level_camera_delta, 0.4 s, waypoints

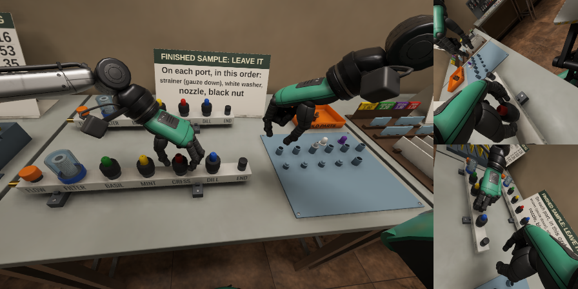R 148 235 281, 0 100 -1, -81 0 59, 13, tips 15 27 124, 15 66 126, 7 43 74, -10 40 66, -22 39 59. L -75 324 266, -1 100 0, -100 -1 6, 45, tips 15 -16 124, 23 -76 125, 6 -76 125, -10 -41 64, -22 -40 57. Base. Head -19 36. Camera 407, 3 69 72, 100 -5 0

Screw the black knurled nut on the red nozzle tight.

R500500500500500500501t500500500i500500500m500500500r500500500l500500500 L501497499500418498499t500500500i500499500m500501500r500501502l500500502 B500500500
